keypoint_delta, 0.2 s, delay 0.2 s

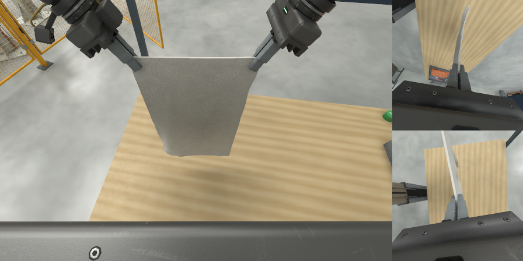R 126 273 341, -43 90 0, -1 0 100, 3. L -130 272 340, 49 87 0, -1 0 100, 3. Base. Head 0 58. Camera 820, 0 85 53, 100 0 0

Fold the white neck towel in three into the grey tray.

R498500501501500504501500495 L502499500499501495499501504 B500500500
